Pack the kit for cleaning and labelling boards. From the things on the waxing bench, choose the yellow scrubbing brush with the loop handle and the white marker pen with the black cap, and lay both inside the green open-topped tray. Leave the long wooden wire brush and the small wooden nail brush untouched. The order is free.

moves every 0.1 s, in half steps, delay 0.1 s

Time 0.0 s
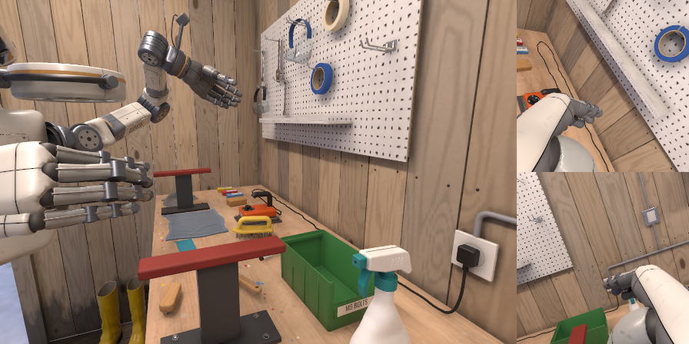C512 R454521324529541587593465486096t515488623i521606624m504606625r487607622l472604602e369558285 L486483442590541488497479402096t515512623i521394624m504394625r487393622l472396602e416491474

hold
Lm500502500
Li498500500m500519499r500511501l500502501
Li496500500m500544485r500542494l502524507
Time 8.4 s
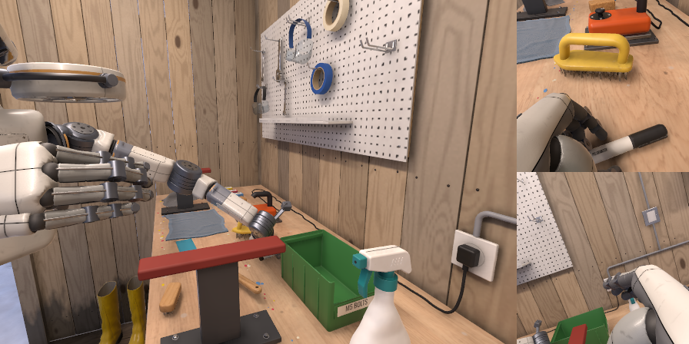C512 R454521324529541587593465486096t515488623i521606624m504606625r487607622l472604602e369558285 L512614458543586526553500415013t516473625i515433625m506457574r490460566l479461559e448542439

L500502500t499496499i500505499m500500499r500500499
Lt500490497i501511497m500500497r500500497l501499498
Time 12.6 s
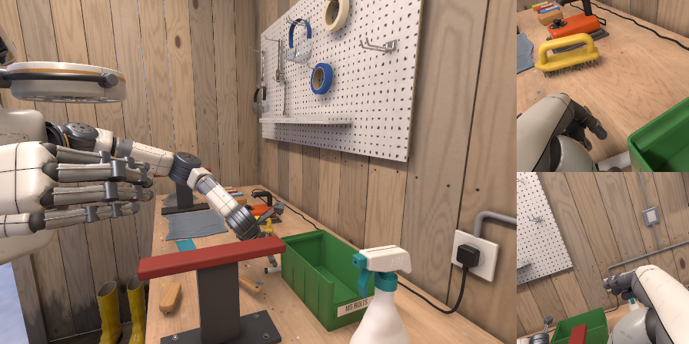C512 R454521324529541587593465486096t515488623i521606624m504606625r487607622l472604602e369558285 L509606435544590507515500401022t515479624i515428625m506456575r490460566l478461560e446537447

L500500500
L503504500
L506508499
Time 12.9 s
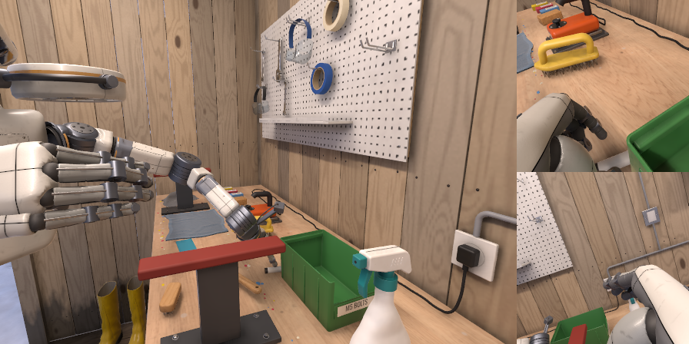C512 R454521324529541587593465486096t515488623i521606624m504606625r487607622l472604602e369558285 L510607435544590506515500401022t515479624i515428625m506456575r490460566l478461560e446538447

L506510499
L504510501
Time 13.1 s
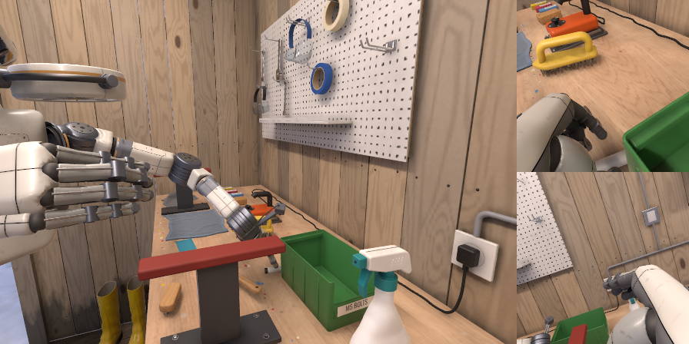C512 R454521324529541587593465486096t515488623i521606624m504606625r487607622l472604602e369558285 L510608435544590506515500401022t515479624i515428625m506456575r490460566l478461560e446538446

L506510499
L504510498
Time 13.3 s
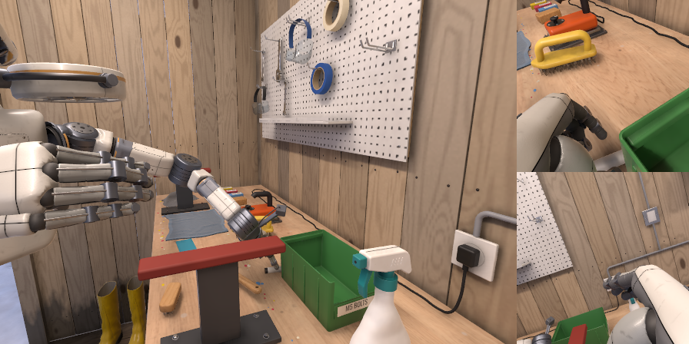C512 R454521324529541587593465486096t515488623i521606624m504606625r487607622l472604602e369558285 L511609435544590506515500401022t515479624i515428625m506456575r490460566l478461560e446539445

L501512498
L500512500
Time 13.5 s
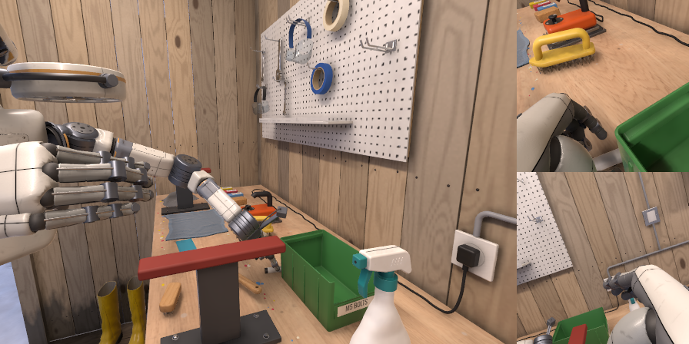C512 R454521324529541587593465486096t515488623i521606624m504606625r487607622l472604602e369558285 L511610434544590506515500401022t515479624i515428625m506456575r490460566l478461560e446539444

L499510502
L499510502
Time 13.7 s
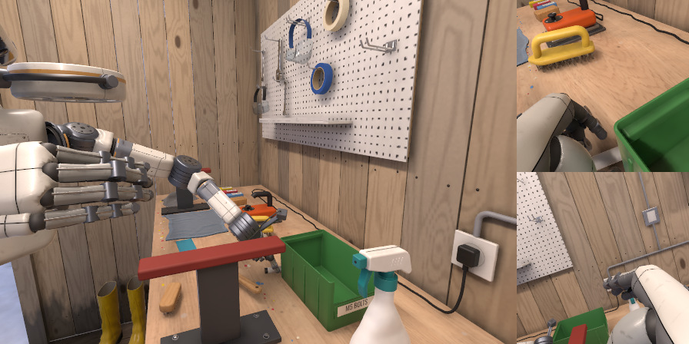C512 R454521324529541587593465486096t515488623i521606624m504606625r487607622l472604602e369558285 L511611435544590507515500401022t515479624i515428625m506456575r490460566l478461560e446540444

L500512500
L501512498
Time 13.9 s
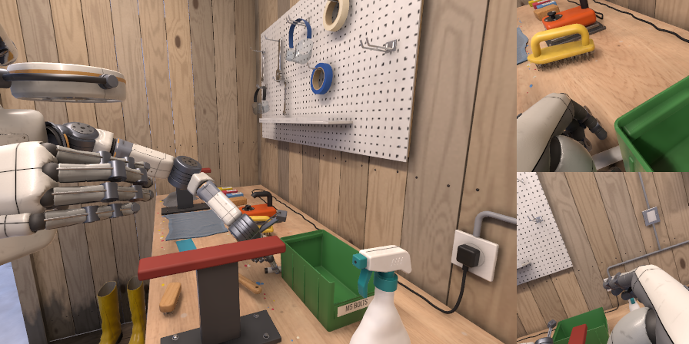C512 R454521324529541587593465486096t515488623i521606624m504606625r487607622l472604602e369558285 L511613435544590506515500401022t515479624i515428625m506456575r490460566l478461560e446541443

L500510500
L500510500
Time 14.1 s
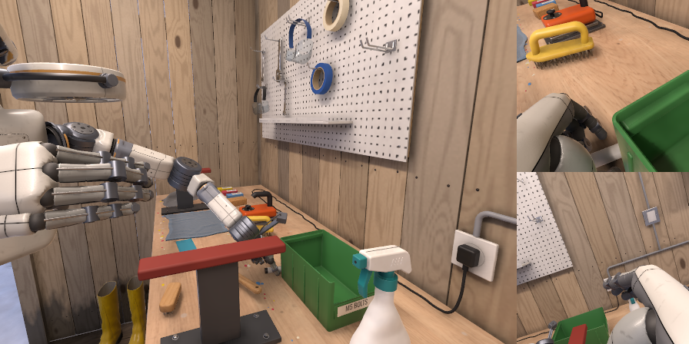C512 R454521324529541587593465486096t515488623i521606624m504606625r487607622l472604602e369558285 L511614434544590507515500401022t515479624i515428625m506456575r490460566l478461560e446541443

L500512500
L500500500
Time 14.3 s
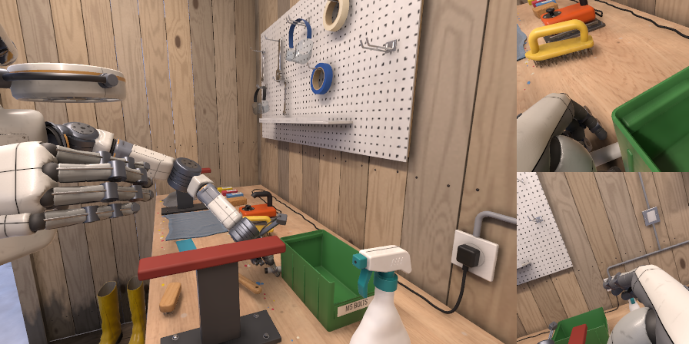C512 R454521324529541587593465486096t515488623i521606624m504606625r487607622l472604602e369558285 L511614434544590506515500401021t515478624i515428625m506456575r490460566l478461560e446541442

hold
hold
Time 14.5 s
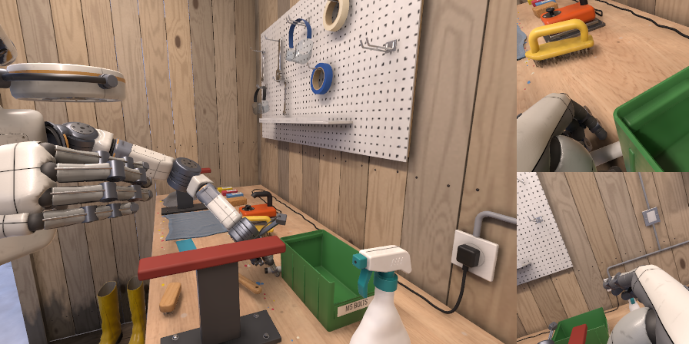C512 R454521324529541587593465486096t515488623i521606624m504606625r487607622l472604602e369558285 L511614434544590506515500401022t515479624i515428625m506456575r490460566l478461560e446541443

hold
hold
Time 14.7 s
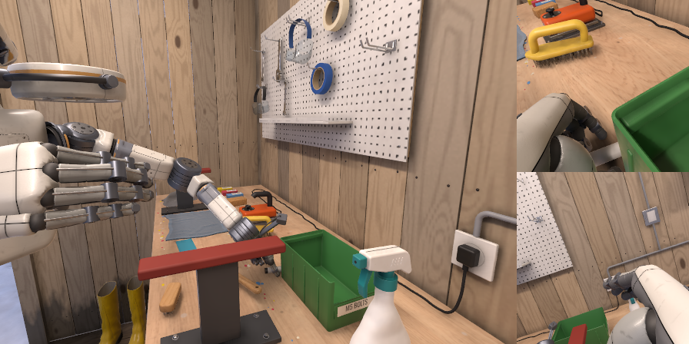C512 R454521324529541587593465486096t515488623i521606624m504606625r487607622l472604602e369558285 L511614434544590506515500401022t515479624i515428625m506456575r490460566l478461560e446541443

hold
Lt500498500i500501500
Lt500488500i500510500
hold
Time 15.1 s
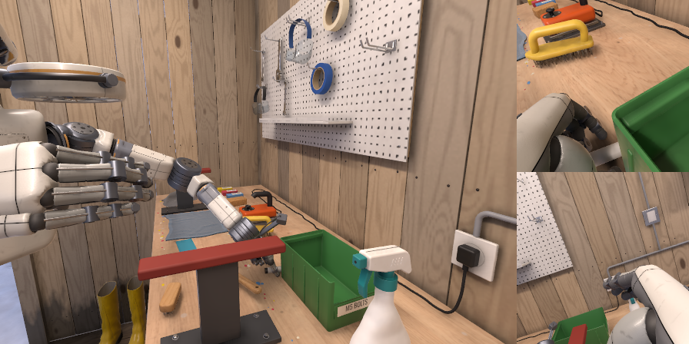C512 R454521324529541587593465486096t515488623i521606624m504606625r487607622l472604602e369558285 L511614434544590506515500401018t516476625i515430625m506456575r490460566l478461560e446541443

L500502500t499488500i500511500
Lt499498499i500502499
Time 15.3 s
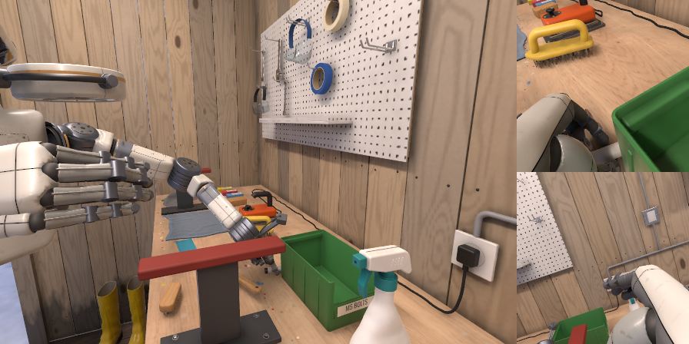C512 R454521324529541587593465486096t515488623i521606624m504606625r487607622l472604602e369558285 L511614434544590506515500401006t516468625i515437625m506456575r490460566l478461560e446541443

Lt500491497i501508497m500500498r500500498l501500498
Lt501485495i503515495m500500497r500500497
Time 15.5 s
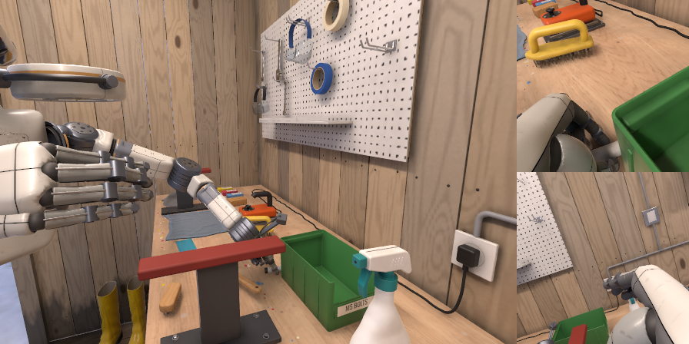C512 R454521324529541587593465486096t515488623i521606624m504606625r487607622l472604602e369558285 L511614434544590506515500401005t516468624i516439624m506456574r490460566l479461559e446541443

Lt501488496i502511497l501500497
Lt500493498i501506499m500500497r500500497l501500497
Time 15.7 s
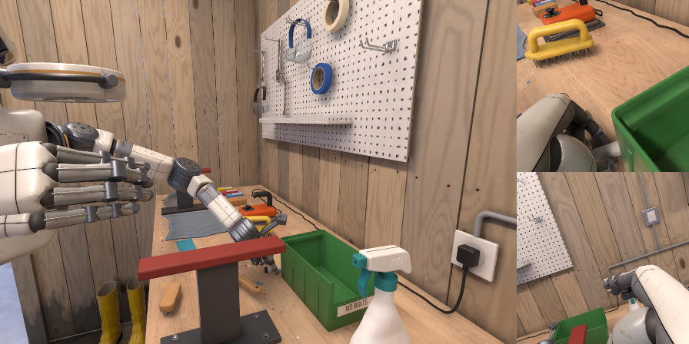C512 R454521324529541587593465486096t515488623i521606624m504606625r487607622l472604602e369558285 L511614434544590506515500401004t516467624i516440625m507456572r490460563l479461558e446541443

Lm500500497r500500497
Lm500500497l501500498
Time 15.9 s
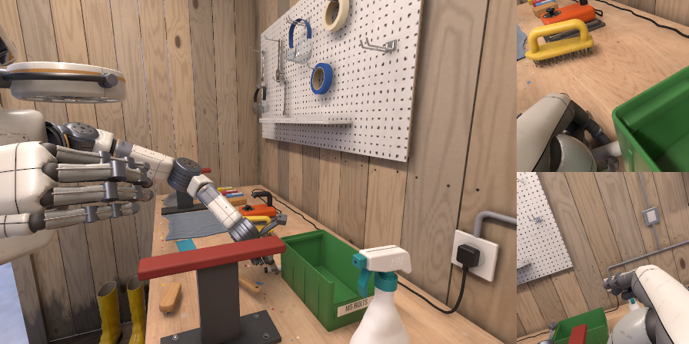C512 R454521324529541587593465486096t515488623i521606624m504606625r487607622l472604602e369558285 L511614434544590506515500401004t516467624i516439625m507456570r490460562l479461556e446541443

Lm500500497r500500497l500500498
hold
Lm500500497r500499497l500500498
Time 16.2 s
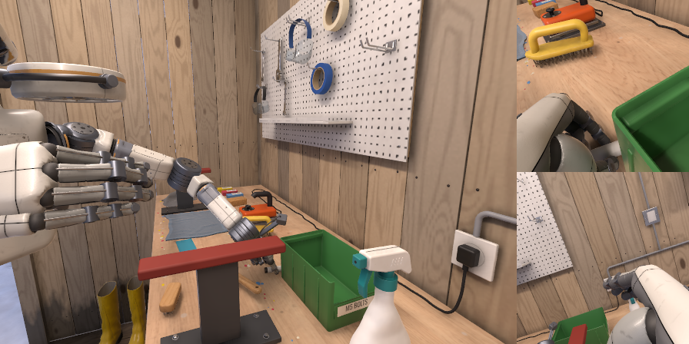C512 R454521324529541587593465486096t515488623i521606624m504606625r487607622l472604602e369558285 L511614434544590506515500401004t516466624i516439625m507456568r490460559l479461554e446541443

L499496502
L495490507m500500497r500499498l500499498
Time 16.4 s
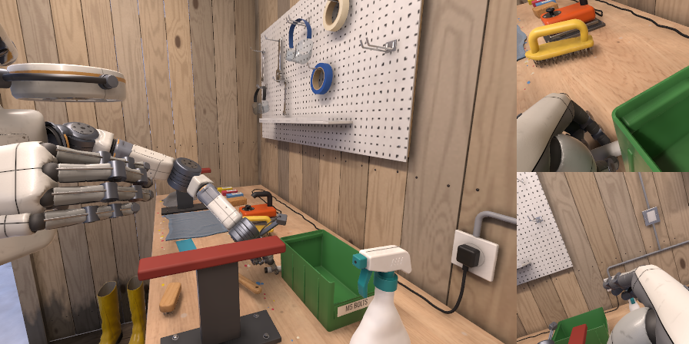C512 R454521324529541587593465486096t515488623i521606624m504606625r487607622l472604602e369558285 L511614435543590506515500401004t516466624i516439625m507456566r490459558l479461553e446541443

L496478509
L495468511t501493498i501508498m500499497r500499499
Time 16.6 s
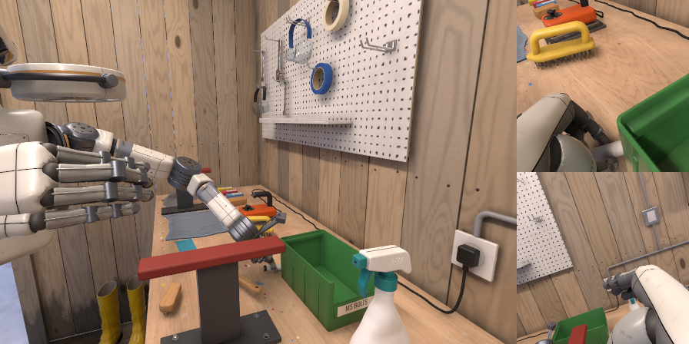C512 R454521324529541587593465486096t515488623i521606624m504606625r487607622l472604602e369558285 L510612436544590506515500401004t515466624i516439625m507456565r490459557l479460552e446540445

L495456511
L493444510r499499499l500499499
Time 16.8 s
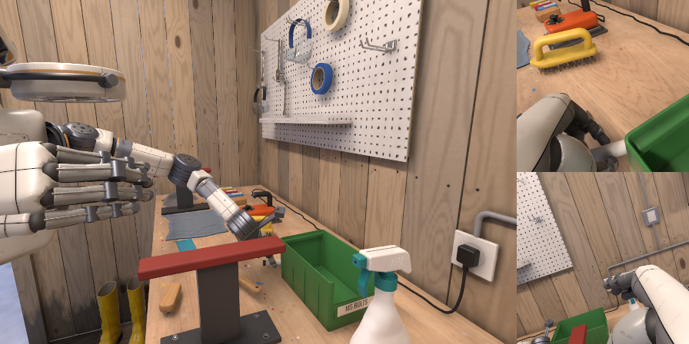C512 R454521324529541587593465486096t515488623i521606624m504606625r487607622l472604602e369558285 L510607437544590506515500401005t515466624i516439625m507455563r490459557l479460552e445538448

L494432508
L498422506t501492498r499499499
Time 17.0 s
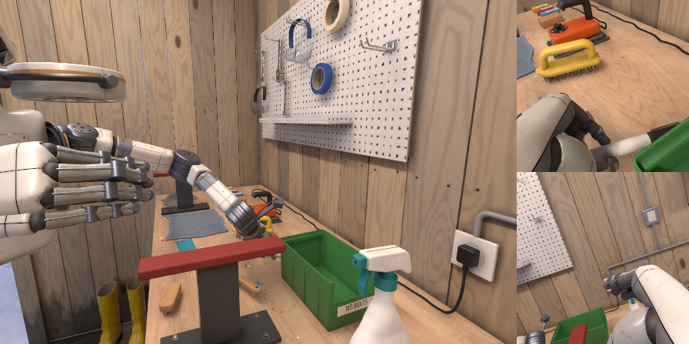C512 R454521324529541587593465486096t515488623i521606624m504606625r487607622l472604602e369558285 L509600438544590506515500401005t516467624i516439625m507455563r490458556l478459551e445534451

L500416503499502502500r500499499l500499500
L502414501
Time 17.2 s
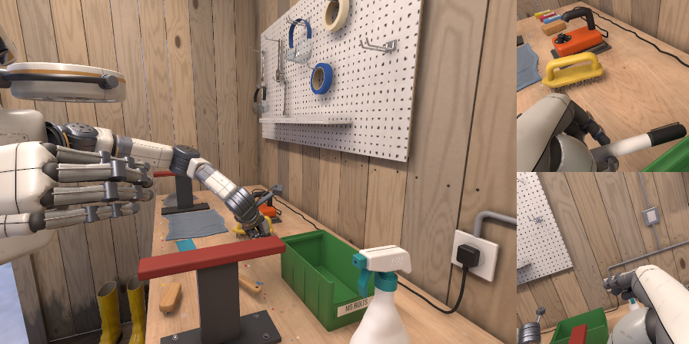C512 R454521324529541587593465486096t515488623i521606624m504606625r487607622l472604602e369558285 L509590438543590506514500401005t516466624i516439625m507455563r490458556l478459551e444530454

L501426498t501490497i501510497r500499500
L504434498t501493498i501507497
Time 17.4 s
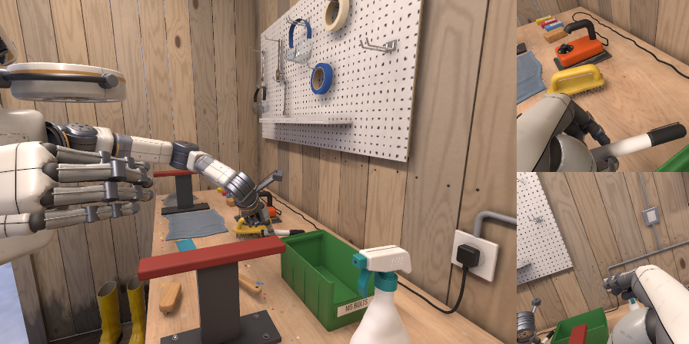C512 R454521324529541587593465486096t515488623i521606624m504606625r487607622l472604602e369558285 L509582438543590506514499401004t516466624i516439625m507455563r490457556l478458551e444527455

L503448500
L501462498i501507498
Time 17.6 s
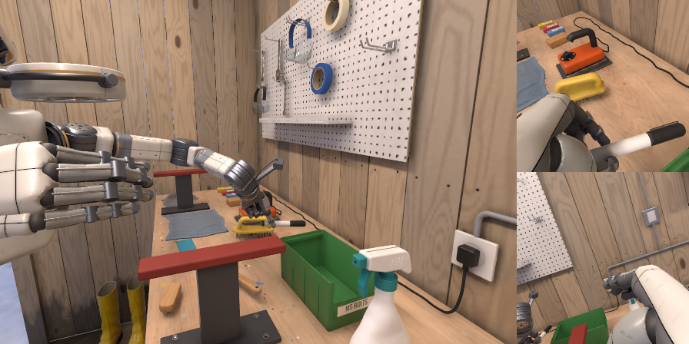C512 R454521324529541587593465486096t515488623i521606624m504606625r487607622l472604602e369558285 L510576438543590506514500401005t516467624i516439625m507455563r490457556l478458551e444526456

L500480500
hold
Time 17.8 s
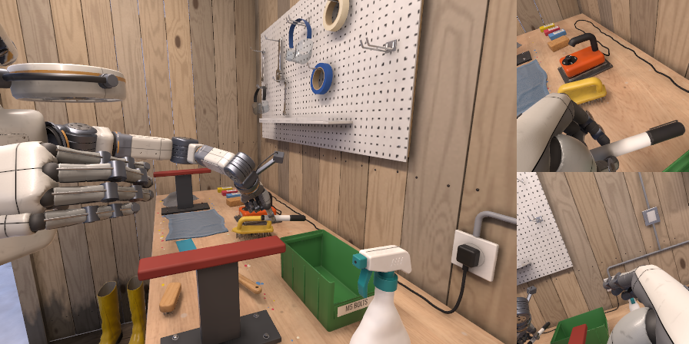C512 R454521324529541587593465486096t515488623i521606624m504606625r487607622l472604602e369558285 L510573438543590506514500401005t516466624i516439625m507455563r490457556l478458551e444525456

hold
L506496495500504500500
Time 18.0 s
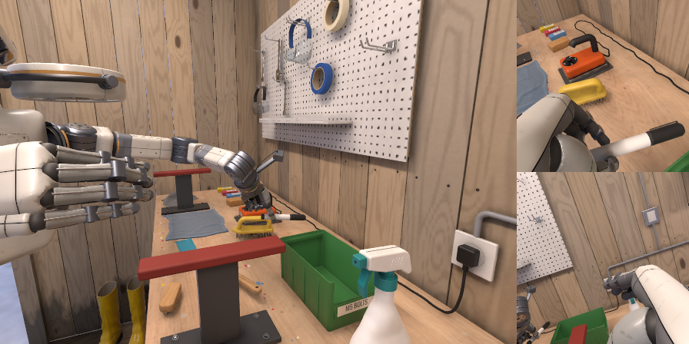C512 R454521324529541587593465486096t515488623i521606624m504606625r487607622l472604602e369558285 L510573438543590506514500401005t516466624i515439625m507455563r490457556l478458551e444525456

L510490490498510499500
L513488485496516499500
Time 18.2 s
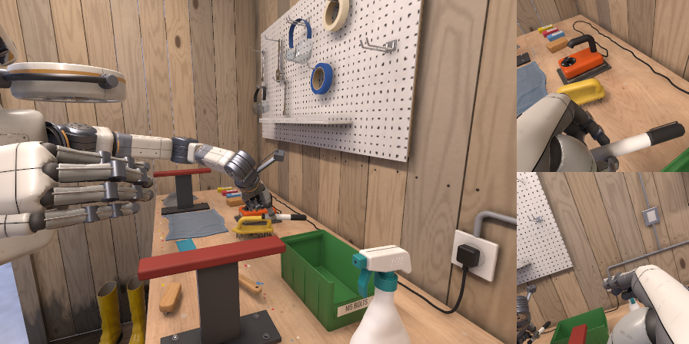C512 R454521324529541587593465486096t515488623i521606624m504606625r487607622l472604602e369558285 L511572437543590504511499401005t516466624i515439625m507455563r490457556l478458551e444524456

L516486482494520501500
L519486477494526501500
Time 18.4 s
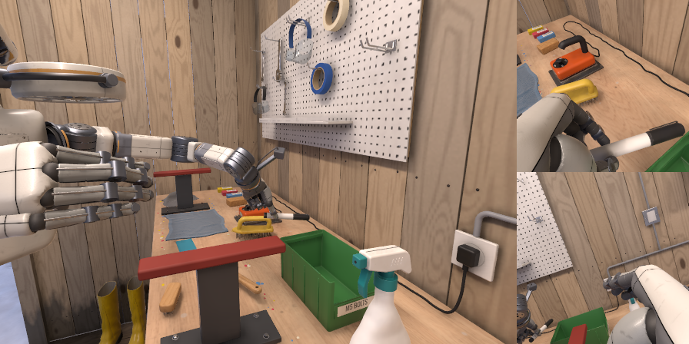C512 R454521324529541587593465486096t515488623i521606624m504606625r487607622l472604602e369558285 L512571435543590499503497400005t516466624i515439625m507455563r490457556l478458551e444524457

L523484475492532501500
L525484476489536502500
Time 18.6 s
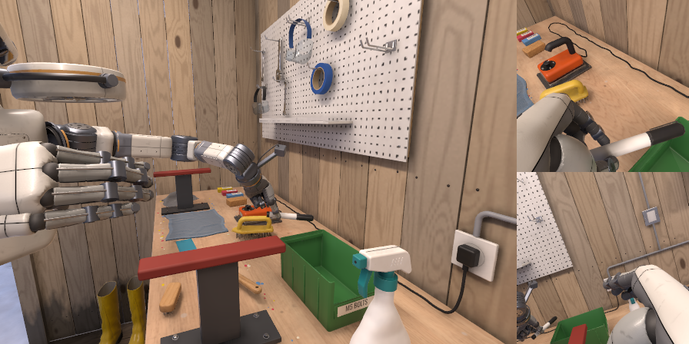C512 R454521324529541587593465486096t515488623i521606624m504606625r487607622l472604602e369558285 L515569431542590491491494401005t516466624i515439625m507455563r490457556l478458551e443523457

L522488476490536503500
L522490476493536503500
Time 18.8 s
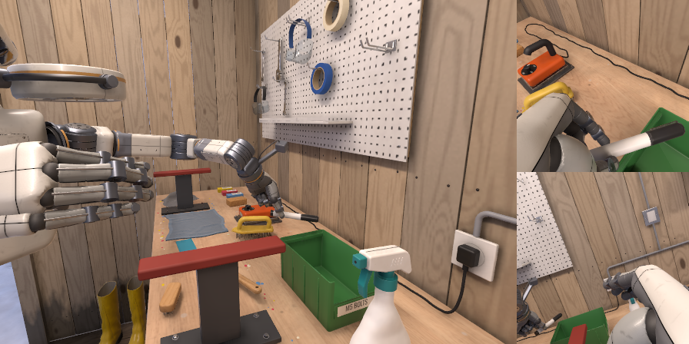C512 R454521324529541587593465486096t515488623i521606624m504606625r487607622l472604602e369558285 L517568429539590482478490403005t516466624i515439625m507455563r490457556l478458551e442522459

L524492477492536504500
L524492477492536504500
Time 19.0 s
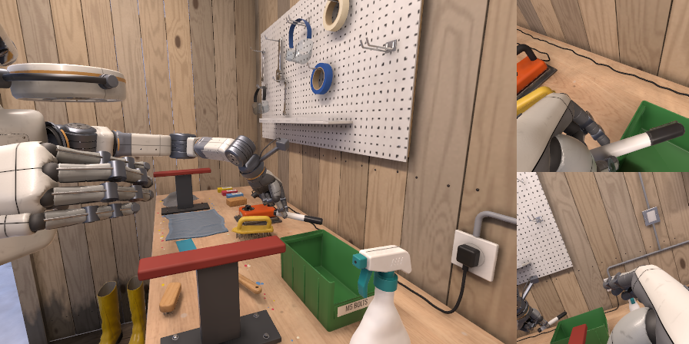C512 R454521324529541587593465486096t515488623i521606624m504606625r487607622l472604602e369558285 L519567426534590475465487407005t516466624i515439625m507455563r490457556l478458551e442522459

L524492477492536504500
L522494476492536504500
